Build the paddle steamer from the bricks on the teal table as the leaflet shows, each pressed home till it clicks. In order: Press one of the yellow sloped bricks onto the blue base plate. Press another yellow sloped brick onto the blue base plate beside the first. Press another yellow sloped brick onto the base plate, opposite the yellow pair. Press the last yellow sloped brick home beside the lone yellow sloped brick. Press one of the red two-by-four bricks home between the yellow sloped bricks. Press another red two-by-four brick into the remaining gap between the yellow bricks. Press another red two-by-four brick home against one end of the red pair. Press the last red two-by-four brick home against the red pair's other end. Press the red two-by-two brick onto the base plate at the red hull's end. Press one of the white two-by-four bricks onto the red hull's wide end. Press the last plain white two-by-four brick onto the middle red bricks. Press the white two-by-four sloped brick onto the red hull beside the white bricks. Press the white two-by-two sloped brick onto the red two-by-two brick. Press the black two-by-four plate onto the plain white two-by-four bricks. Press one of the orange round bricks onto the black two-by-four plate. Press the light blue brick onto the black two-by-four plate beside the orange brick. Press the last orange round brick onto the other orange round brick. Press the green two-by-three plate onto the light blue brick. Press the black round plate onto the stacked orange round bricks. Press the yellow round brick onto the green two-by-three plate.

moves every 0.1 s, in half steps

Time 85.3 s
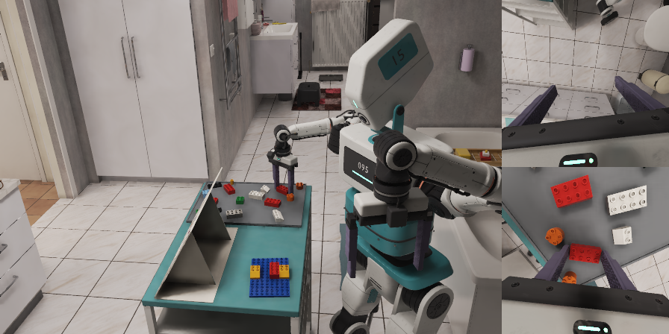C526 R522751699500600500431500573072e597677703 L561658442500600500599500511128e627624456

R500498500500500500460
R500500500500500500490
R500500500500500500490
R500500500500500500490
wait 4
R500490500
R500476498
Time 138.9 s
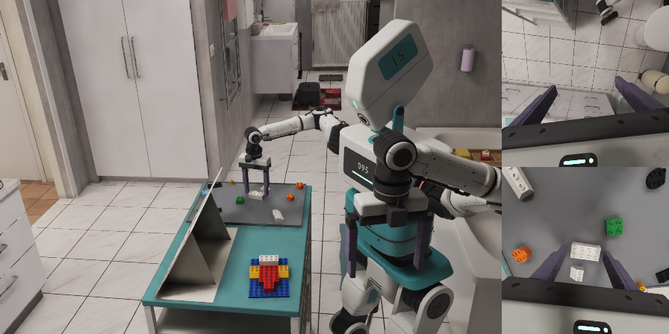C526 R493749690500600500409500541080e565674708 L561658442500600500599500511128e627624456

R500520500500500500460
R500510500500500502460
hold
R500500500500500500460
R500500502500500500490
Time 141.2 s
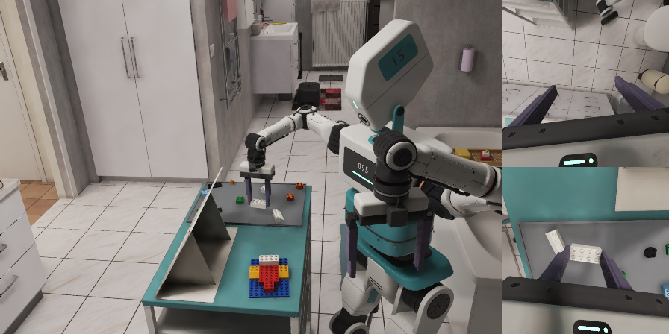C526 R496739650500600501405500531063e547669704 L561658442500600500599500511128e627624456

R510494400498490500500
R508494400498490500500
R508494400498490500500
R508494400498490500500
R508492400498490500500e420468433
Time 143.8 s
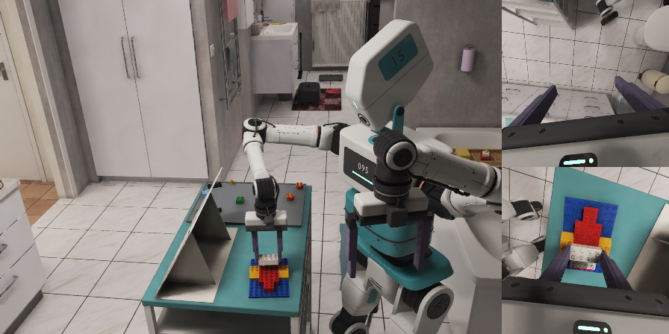C526 R502740562500600500400500503063e495655635 L561658442500600500599500511128e627624456

R500520500
R500518500
R500516502
R500512502
R500510502
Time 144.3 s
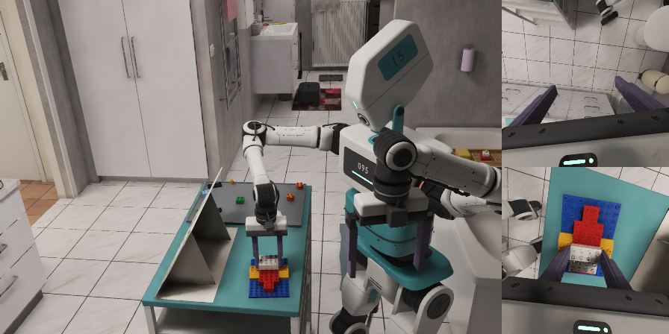C526 R502745562500600500400500503063e495658634 L561658442500600500599500511128e627624456

R500508500
R500510500
R500516500
R500522500
R500530500
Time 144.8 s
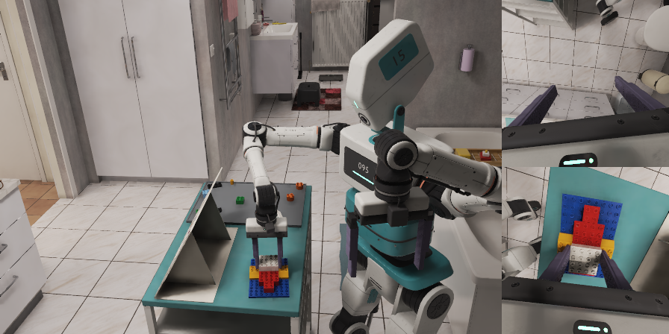C526 R502746562500600500400500503063e495659634 L562657442500600500599500511128e627624456

R500536500
R500532500
hold
hold
R500518500
R500504500500500500511
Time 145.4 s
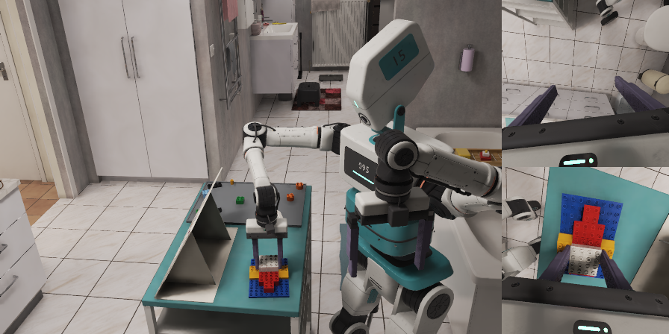C526 R502746562500600500400500503063e495659634 L562658442500600500599500511128e627624456

R500502500
hold
hold
R500500500
hold
R500498500
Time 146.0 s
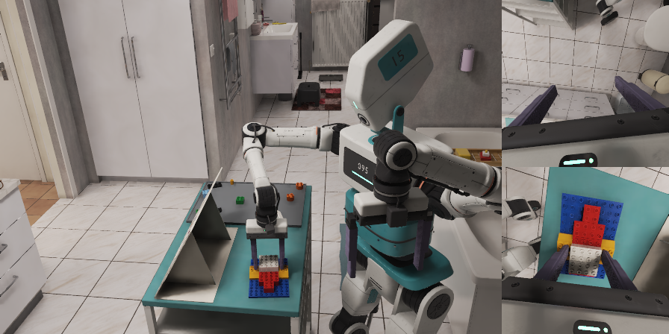C526 R502747562500600500400500503074e495659634 L561657442500600500599500511128e627624456

R500490502
R500478506500498500500
R499468520500492500500e503478522
R499466536500484500506e505478538
R500472560500472498500e510484562
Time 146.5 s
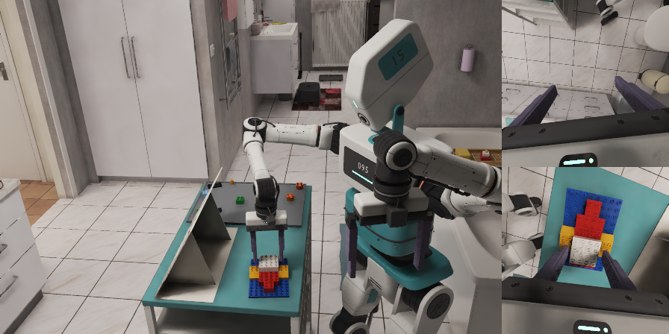C526 R502741565499600500400499499074e495655639 L561657442500600500599500511128e627624456

R499482580500462498500
R498492596502450500500
R500498604502438500500
R502502604502432500500
R506502602500432498500
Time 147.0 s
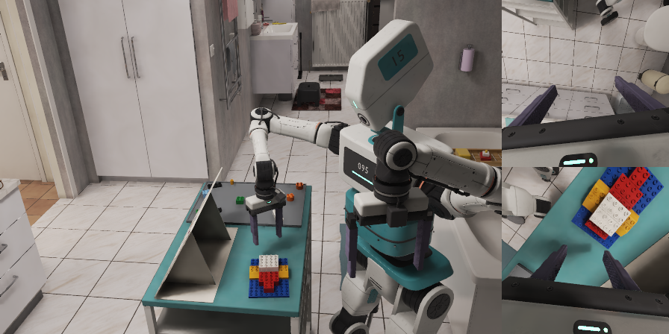C526 R502738592499600499414499449080e503656666 L561657442500600500599500511128e627624456

R508502598502432498500
R512504599502430500500
R514504599502430500500
R518504599502430500500
R522504601502432500500
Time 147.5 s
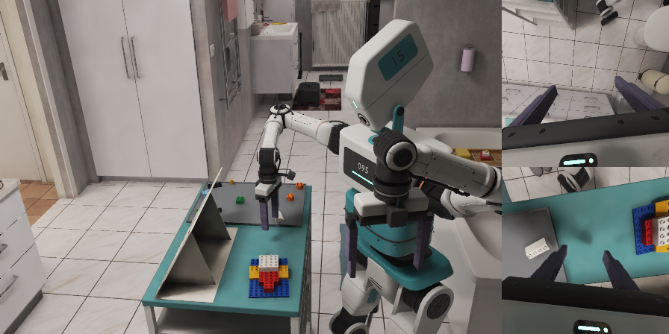C526 R506739619500600499463499407080e524663692 L561658442500600500599500511128e627624456

R524504601502434500500
R525506595502442500500
R523508585502452498500e603530540
R518512567502466498500e581526525
R512516548502478500500e560516514
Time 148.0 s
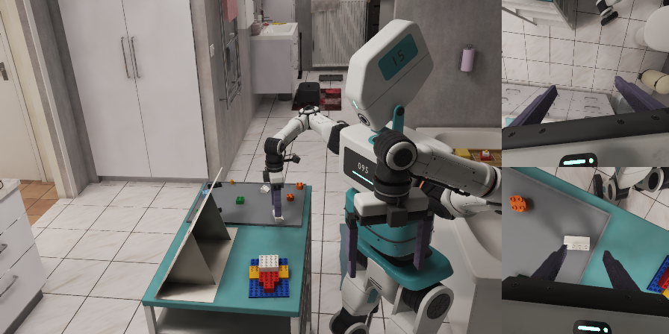C526 R512741643500600499511499401080e554671706 L562658442500600500599500511128e627624456

R509518530502488500500e536506507
R503516516502494500500e518504505
hold
R500502502
R500500500
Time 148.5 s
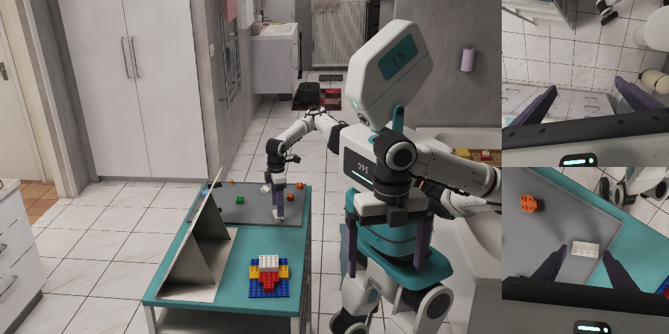C526 R514744647500600500517500402080e559672707 L561658442500600500599500511128e627624456

hold
R500502500
R500512500
R500524500
R500530500
R500528500500500500460
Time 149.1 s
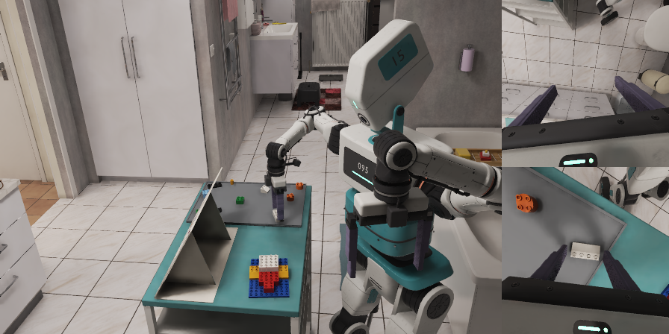C526 R514747647500600500517500401080e558671707 L562658442500600500599500511128e627624456

R500520498500500500460
R500508498500500500460
hold
R500500500500500500460
R500500500500500500490
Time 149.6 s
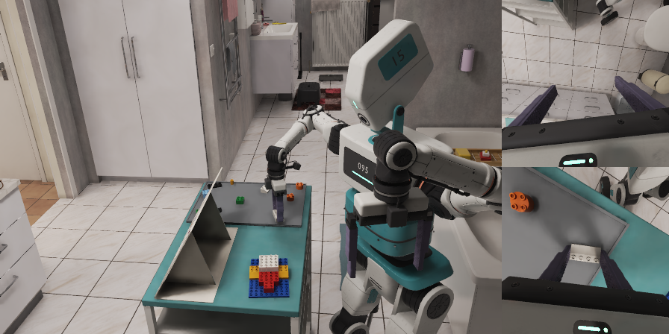C526 R514751647500600500517500401063e557671707 L561658442500600500599500511128e627624456

R500500500500500500490
R500500500500500500490
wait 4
R500490498
R500480494500502500500
R499470478500508500500
R495466462500514500500
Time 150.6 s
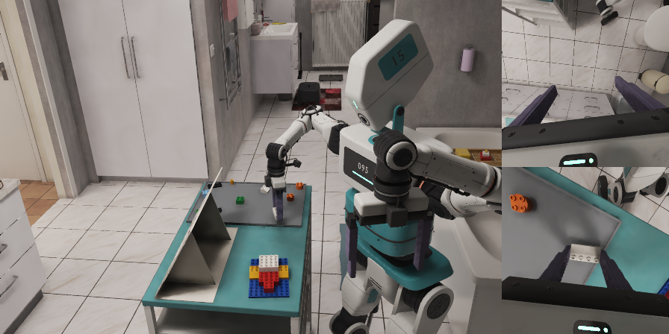C526 R514746644500600500513500401063e556671707 L562657442500600500599500511128e627624456

R492468440500524500500
R489474422500534500500
R489480412500544500500
R487484405498552500500
R488488403498556500500e397462426
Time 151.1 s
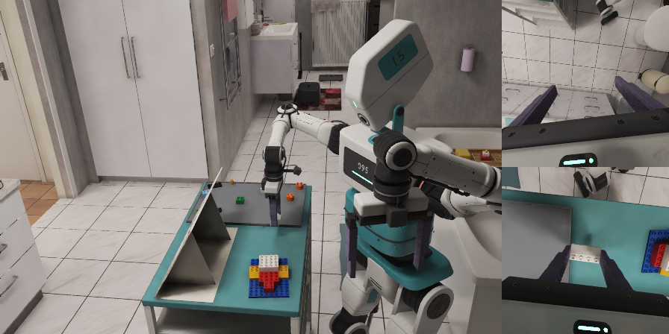C526 R510740621500600501474501403063e529664696 L561658442500600500599500511128e627624456

R488490403498560500500e405458418
R488490403498562502500e417464415
R490492402498562500500
R490492402498564500500
R488492403498564500500
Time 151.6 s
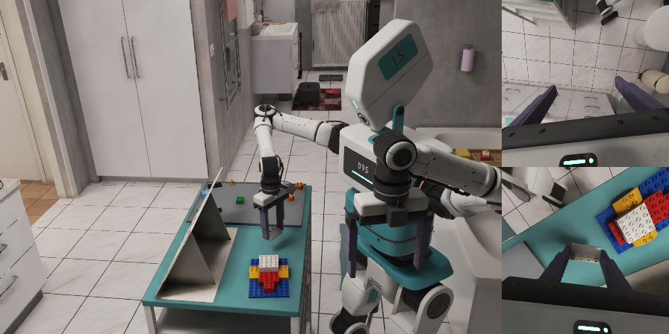C526 R507737595500600501425501434063e506655670 L561658442500600500599500511128e627624456

R488492403498562502500
R488492403498560502500e465484405
R488492403498558502500e473486405
R488494403498554500500e481490407
R489498412498546500500
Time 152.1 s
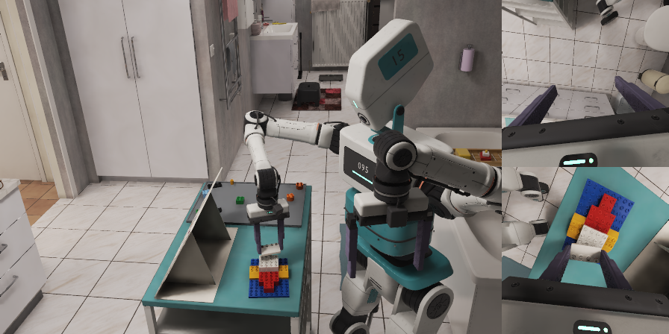C526 R504736571500600501403501478063e497651643 L562658442500600500599500511128e627624456

R491500422498538502500
R492504438498528502500
R494508454498518500500
R495508470498512500500
R499510482
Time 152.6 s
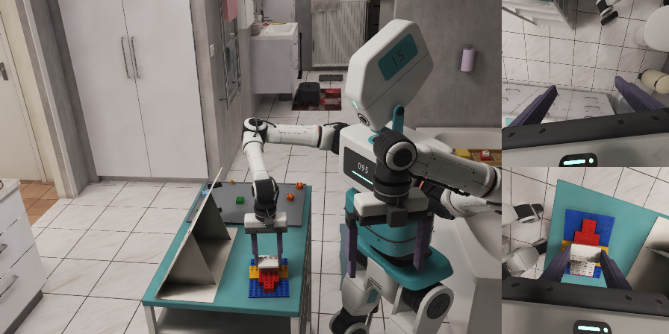C526 R502737555500600500400500503063e495653628 L561658442500600500599500511128e627624456

R498510492500502502500
R498506496
R500502498
hold
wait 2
R500508502
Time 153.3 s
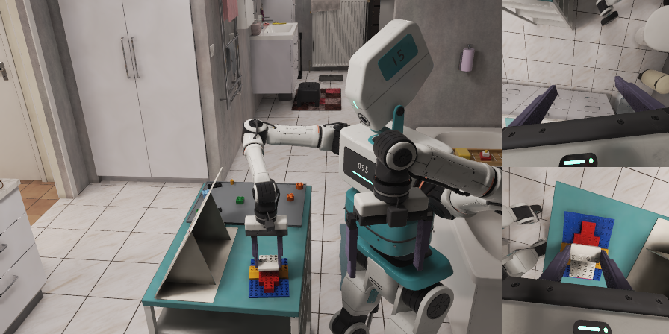C526 R502738554500600500400500503063e495653627 L561658442500600500599500511128e627624456

R500514502
R500520500
R500520500
R500520502
R500516502
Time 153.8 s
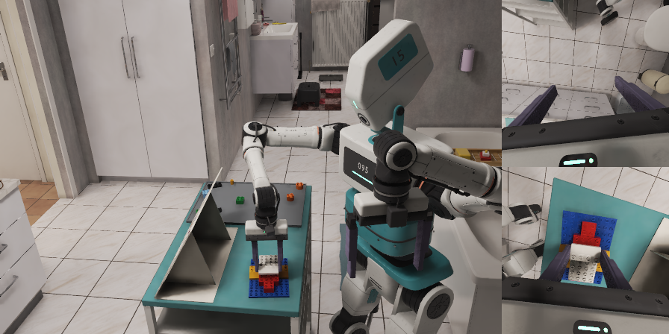C526 R502743554500600500400500503063e495656626 L561658442500600500599500511128e627624456

R500512502
R500508500
R500508500
R500510500
R500516500
